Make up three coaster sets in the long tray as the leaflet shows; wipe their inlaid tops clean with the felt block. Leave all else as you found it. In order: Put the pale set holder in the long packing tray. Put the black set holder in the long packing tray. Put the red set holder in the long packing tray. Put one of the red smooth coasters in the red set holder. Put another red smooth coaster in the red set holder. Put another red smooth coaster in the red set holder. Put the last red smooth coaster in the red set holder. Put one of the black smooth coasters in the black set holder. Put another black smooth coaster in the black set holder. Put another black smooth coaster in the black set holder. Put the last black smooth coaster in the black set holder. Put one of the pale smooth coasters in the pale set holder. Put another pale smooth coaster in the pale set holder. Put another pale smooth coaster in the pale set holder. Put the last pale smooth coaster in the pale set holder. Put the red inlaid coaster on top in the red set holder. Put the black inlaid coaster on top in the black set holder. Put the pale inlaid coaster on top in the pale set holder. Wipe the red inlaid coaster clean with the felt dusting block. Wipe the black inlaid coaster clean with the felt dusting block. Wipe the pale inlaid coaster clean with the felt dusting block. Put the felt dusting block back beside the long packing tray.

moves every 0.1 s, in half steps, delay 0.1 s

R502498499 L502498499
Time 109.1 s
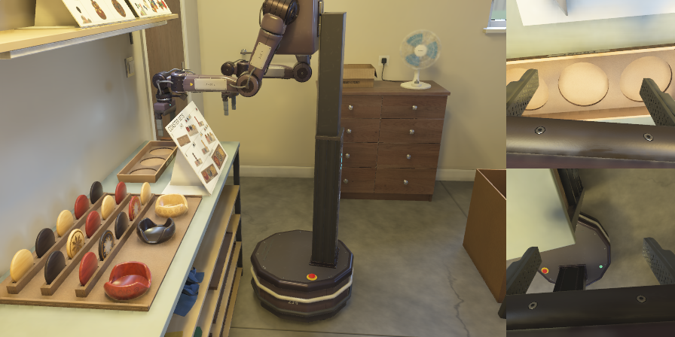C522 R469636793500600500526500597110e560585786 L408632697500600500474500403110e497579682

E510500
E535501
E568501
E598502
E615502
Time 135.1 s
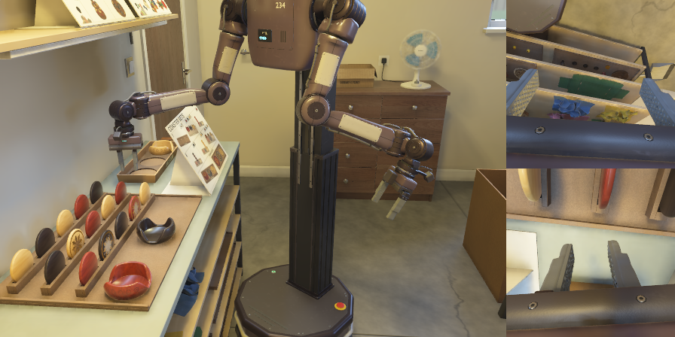C522 R389643612500600500400500492036e466581659 L601657557455589494513500401110e548580574

R544492400500538500500
R541494405500536500500
R535496425498528500500
R524496450498520500500
R511498477
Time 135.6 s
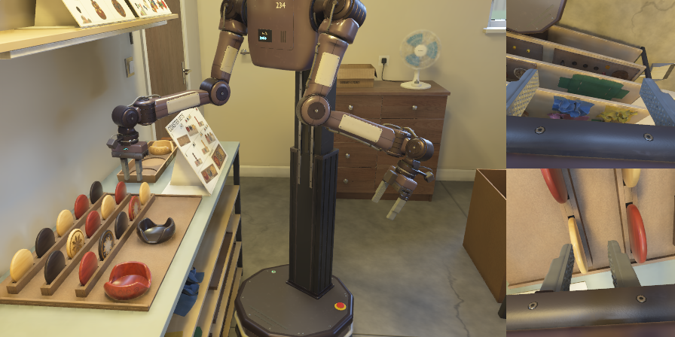C522 R399642588500600500403500524036e466580650 L601657557455589494513500401110e548580574

R503498495
hold
hold
R500498502500500500500
hold
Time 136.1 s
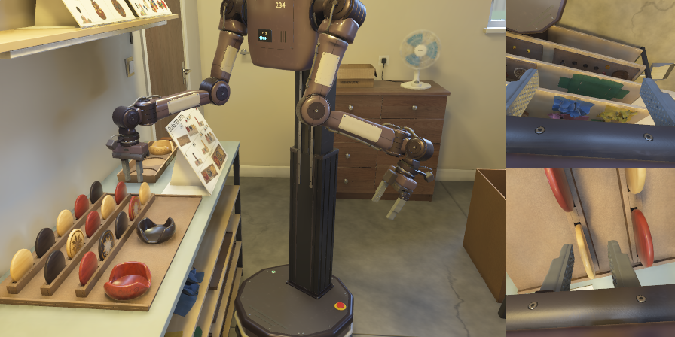C522 R400641586500600500403500526036e466579648 L601657557455589494513500401110e548580574

B499502505
B498510518
B496520536
B493527551
B491531559
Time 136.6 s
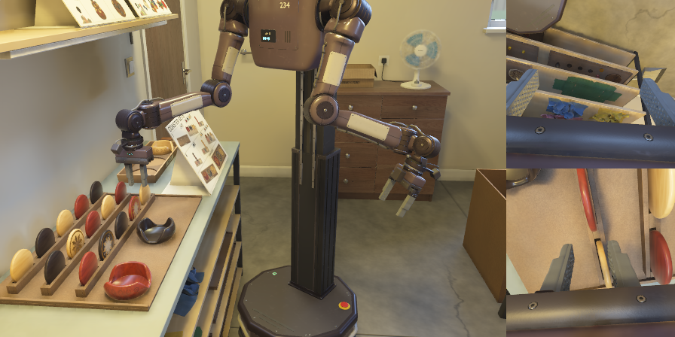C522 R409642573501600500402501519036e469579642 L611656560456589491520500402110e555580573

B491532559
B493528551
B495520538
B497510520
hold
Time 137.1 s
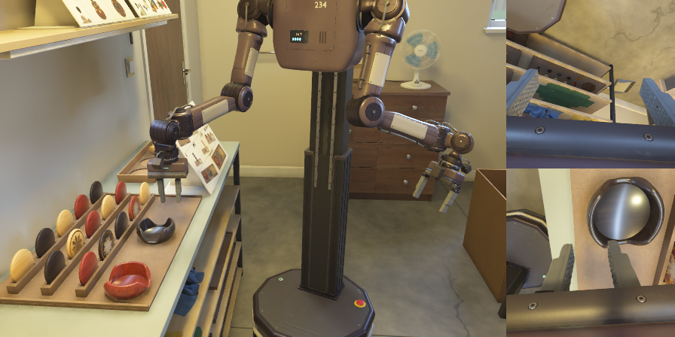C522 R440641543499600500400499500036e486579621 L642657567457589483538501408110e583580570

hold
hold
hold
hold
hold
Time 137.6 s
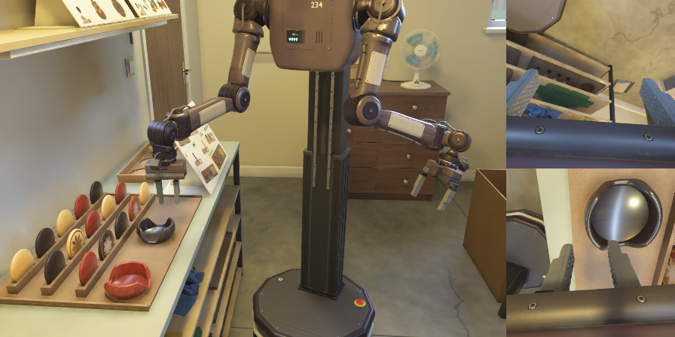C522 R438641543500600500400500500036e486579620 L640657568458589483538500408110e584580570

hold
hold
hold
R500502502
R500514502
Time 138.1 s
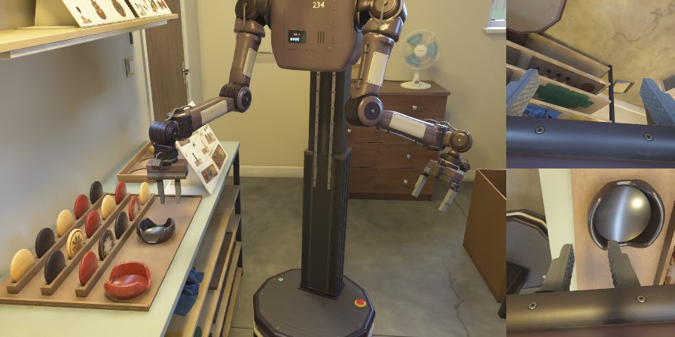C522 R439641543500600500400500500036e486579620 L641657567458589483538500408110e584580570

R500532500
R500558500500502500500
R500580500
R498580502
R500566502
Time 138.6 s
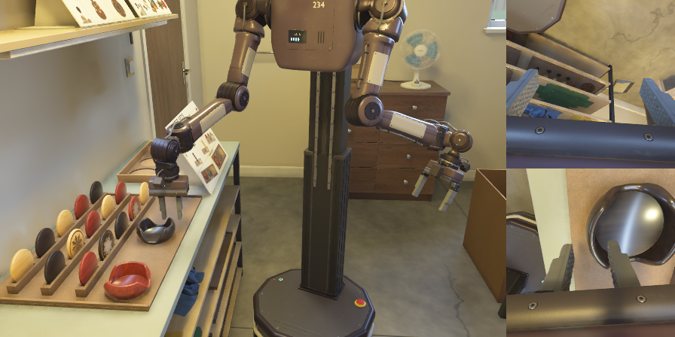C522 R439656543500600500400500501036e484578618 L641657567458589483538500408110e584580570

R500540502
R502520502498500500464
R502506502
R502502502
hold
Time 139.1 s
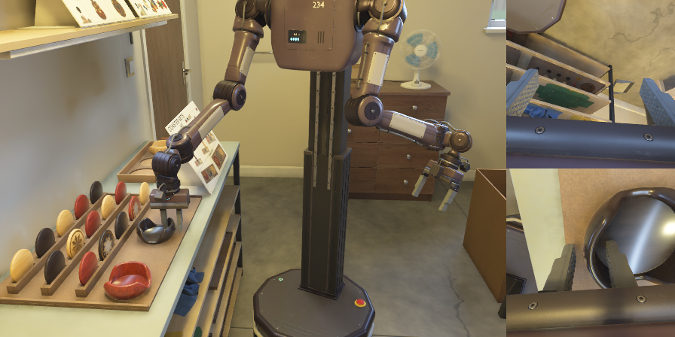C522 R439665543500600500400500501025e482576615 L641657567458589483538500408110e584580570

hold
hold
hold
hold
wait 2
R500498504
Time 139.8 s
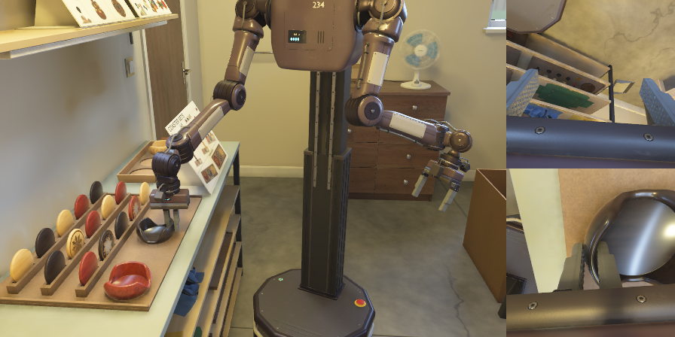C522 R439665542501600500400501501013e482576615 L641657567458589483538500408110e584580570

hold
hold
hold
R500486502
R500470502
